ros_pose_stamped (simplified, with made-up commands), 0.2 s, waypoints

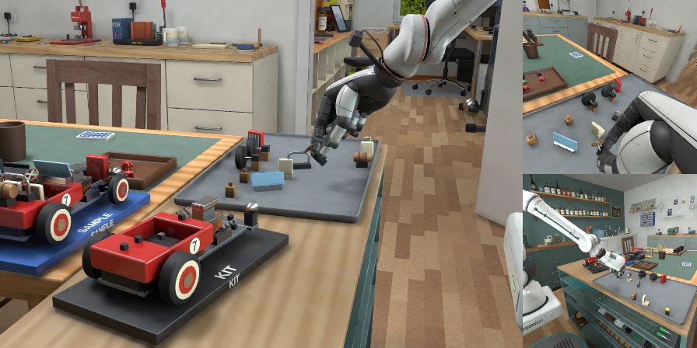R 545 -173 836, 34 30 -89, 59 -81 -4, 2, tips 21 47 176, 23 77 179, 9 64 89, -15 61 80, -31 59 73. Base. Camera 304 948 1137, 30 -91 -30, -95 -31 1
pose: {position: {x: 0.5451, y: -0.1730, z: 0.8362}, orientation: {x: -0.925, y: -0.297, z: -0.216, w: 0.093}}
gripper: {position: 0.0022}
thumb: {thumb_x: 0.0207, thumb_y: 0.0471, thumb_z: 0.1764}
index: {index_x: 0.0231, index_y: 0.0774, index_z: 0.1786}
middle: {middle_x: 0.0094, middle_y: 0.0638, middle_z: 0.0891}
ring: {ring_x: -0.0147, ring_y: 0.0608, ring_z: 0.0798}
little: {little_x: -0.0310, little_y: 0.0592, little_z: 0.0725}
base: {forward: 0.0000, left: 0.0000, turn_left: 0.000}

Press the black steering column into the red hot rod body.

pose: {position: {x: 0.5450, y: -0.1728, z: 0.8362}, orientation: {x: -0.925, y: -0.297, z: -0.216, w: 0.093}}
gripper: {position: 0.0000}
thumb: {thumb_x: 0.0225, thumb_y: 0.0618, thumb_z: 0.1721}
index: {index_x: 0.0258, index_y: 0.0634, index_z: 0.1733}
middle: {middle_x: 0.0093, middle_y: 0.0641, middle_z: 0.0897}
ring: {ring_x: -0.0151, ring_y: 0.0613, ring_z: 0.0793}
little: {little_x: -0.0300, little_y: 0.0586, little_z: 0.0725}
base: {forward: 0.0000, left: -0.0002, turn_left: 0.000}
